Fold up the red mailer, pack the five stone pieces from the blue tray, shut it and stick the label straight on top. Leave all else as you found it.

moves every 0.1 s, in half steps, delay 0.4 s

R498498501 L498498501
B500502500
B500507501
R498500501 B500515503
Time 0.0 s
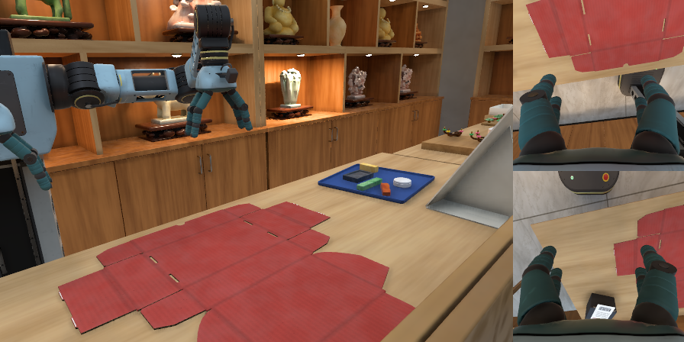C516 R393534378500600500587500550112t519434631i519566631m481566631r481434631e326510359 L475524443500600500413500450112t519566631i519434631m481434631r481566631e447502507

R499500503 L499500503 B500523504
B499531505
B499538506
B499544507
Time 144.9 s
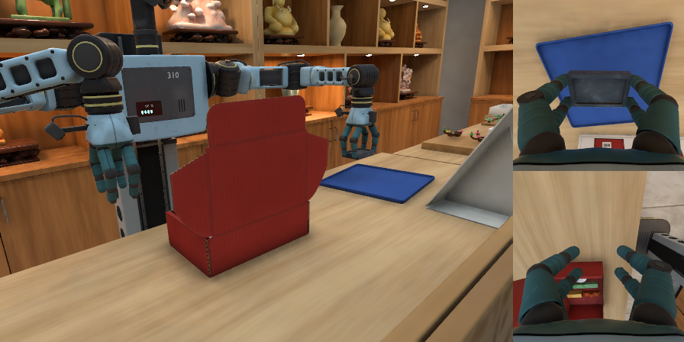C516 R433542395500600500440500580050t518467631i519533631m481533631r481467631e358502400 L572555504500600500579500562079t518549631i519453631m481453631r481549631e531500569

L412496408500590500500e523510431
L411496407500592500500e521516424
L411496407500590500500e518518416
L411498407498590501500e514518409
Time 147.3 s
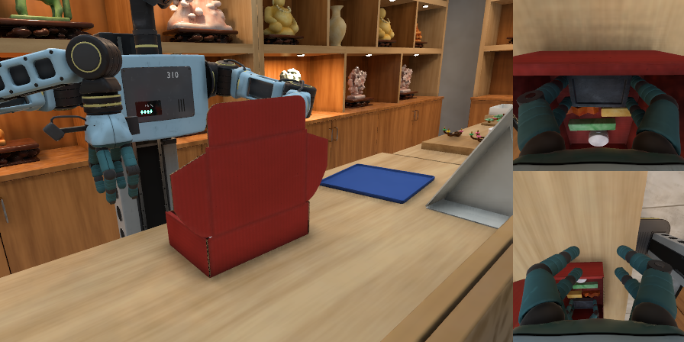C516 R432542395500600500440500580050t518467631i519533631m481533631r481467631e358502400 L500574425500600501561501420079t518549631i519453631m481453631r481549631e525516497

hold
Lt500501500i500496500m500496500r500502500
Lm500498500
hold
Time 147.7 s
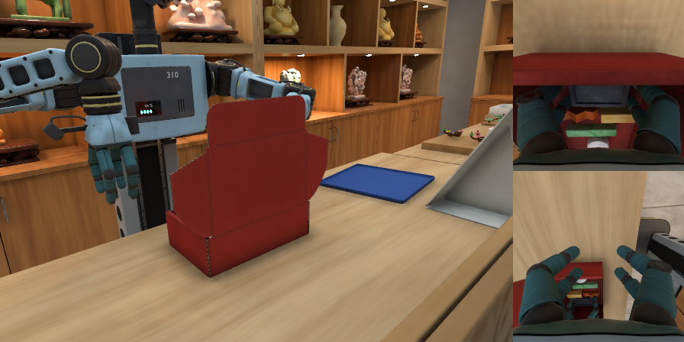C516 R432542395500600500440500580050t518467631i519533631m481533631r481467631e358502400 L500575425500600500561500421084t518551631i519451631m481451631r481551631e525516497

hold
hold
hold
L502500503
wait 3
L499488503
L499472503
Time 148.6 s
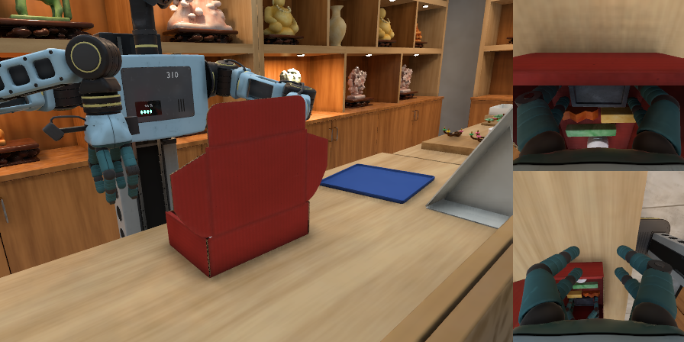C516 R432542395500600500440500580050t518467631i519533631m481533631r481467631e358502400 L500575425500600500561500421091t518554631i519447631m481447631r481554631e525516497

L499446503
L499424503
L499402503
L500392507t500493500i500506500m500506500r500494500
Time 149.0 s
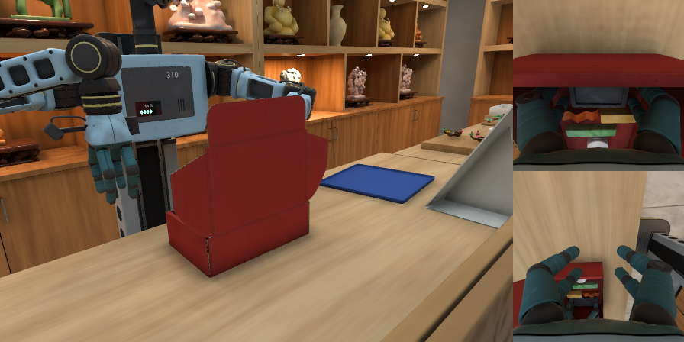C516 R432542395500600500440500580050t518467631i519533631m481533631r481467631e358502400 L500574425500600500561500421091t518554631i519447631m481447631r481554631e525516497

L503394524t500487500i500512500m500512500r500487500
L508400542t500487500i500512500m500512500
L511404559t500487500i500512500m500512500r500488500
L511406566502502499500t500495500i500511500m500511500r500489500e529446543
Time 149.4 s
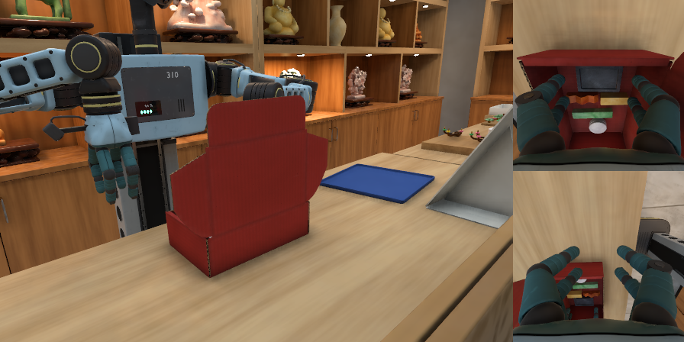C516 R432542395500600500440500580050t518467631i519533631m481533631r481467631e358502400 L500561425500600500561500421090t518553631i519447631m481447631r481554631e526512497

Re502496499 L512406568t500495500i500505500m500505500r500495500e527430547
L511406566t500497500i500505500m500505500r500495500e522424547
L511406566503502501500t500495500i500505500m500505500r500495500e517424550
L510412565t500498500i500503500m500502500r500497500e512428549
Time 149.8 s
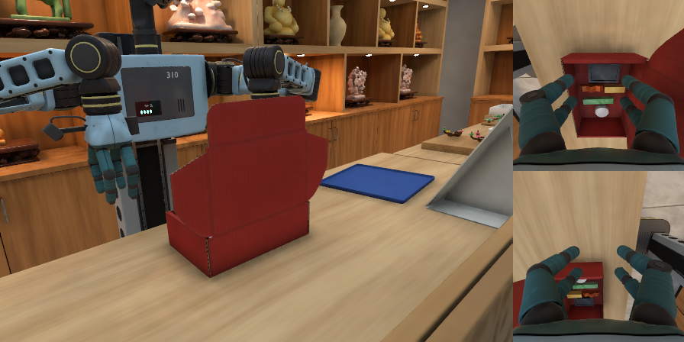C516 R432542395500600500440500580050t518467631i519533631m481533631r481467631e358502400 L501544432500600499561499421061t518537631i519460631m481460631r481540631e530505501

L507438545t500494499i500509499m500509499r500491499e507448538
L504468526t500501500i500499500m500499500r500501500
L501488509501500502500i500498500m500499500r500502500
L499498503
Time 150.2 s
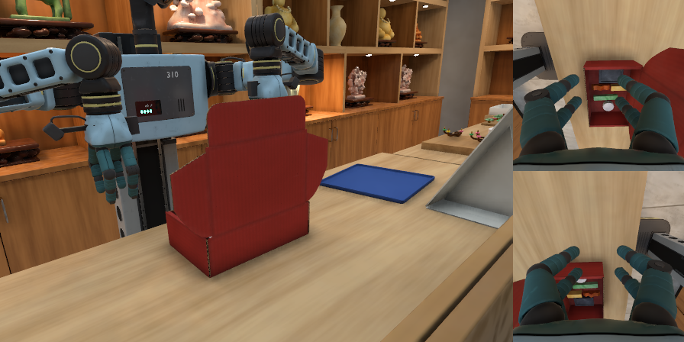C516 R432542395500600500440500580050t518467631i519533631m481533631r481467631e357501400 L503528443501600499560499420050t518533631i519467631m481467631r481533631e534493509

Lm500498500
hold
B503497501
B509491505
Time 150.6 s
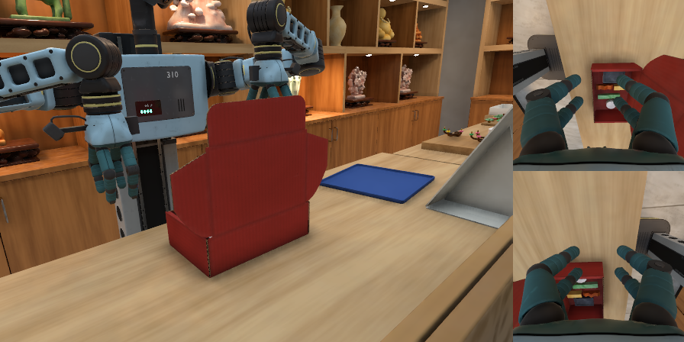C516 R432542395500600500440500580050t518467631i519533631m481533631r481467631e357501400 L504522447500600500560500420049t518533631i519468631m481468631r481532631e535486514

B515485508
B515485508
hold
hold
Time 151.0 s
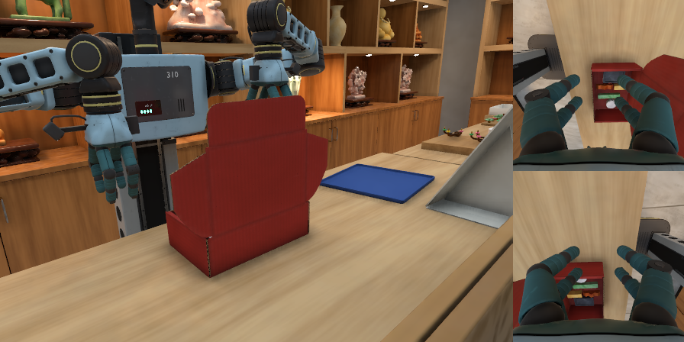C516 R433542394500600500440500580050t518467631i519533631m481533631r481467631e357501399 L504522447500600500560500420050t518533631i519467631m481467631r481533631e535486514

hold
hold
hold
hold
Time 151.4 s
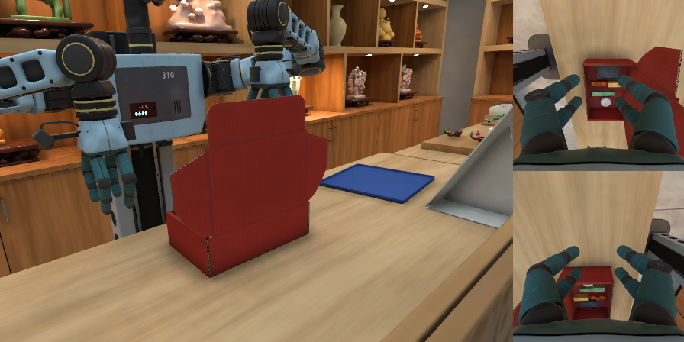C516 R433543386500600501439500579050t518467631i519533631m481533631r481467631e359501391 L504523440500600501561500421050t518533631i519467631m481467631r481533631e534486509

hold
hold
hold
hold
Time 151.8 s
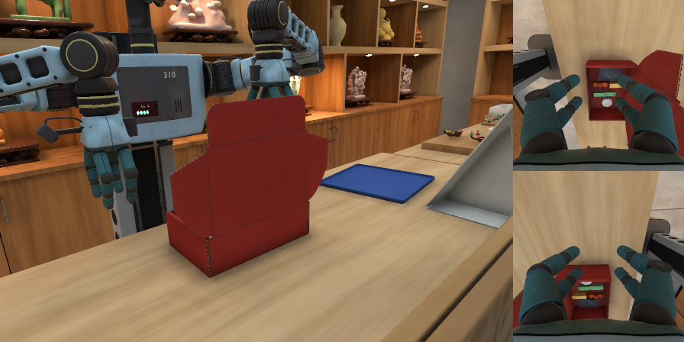C516 R434542387500600500439500579050t518467631i519533631m481533631r481467631e359501392 L504522441500600500561500421050t518533631i519467631m481467631r481533631e534486509

hold
L505504504
L531526516
L563550529
